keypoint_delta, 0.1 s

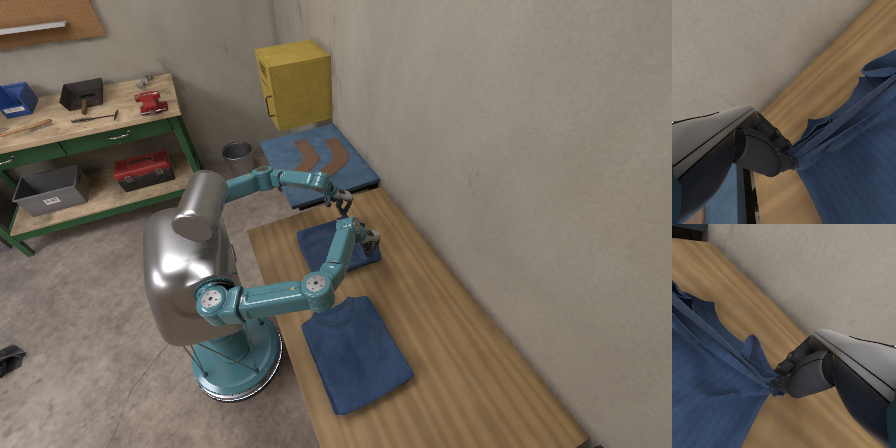R 114 1028 779, -3 100 -1, 92 3 40, 0, tips 16 40 125, 22 52 126, 4 44 124. L 19 1027 998, -2 100 -1, -92 -2 -40, 0, tips 15 -36 125, 21 -50 125, 4 -50 125. Base. Camera 1924, -1 75 67, 100 2 0

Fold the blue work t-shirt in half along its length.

R478472491506501502506500502t505541477i495471484m502489494 L479472491504501502504501502t506457477i496527485m501514492
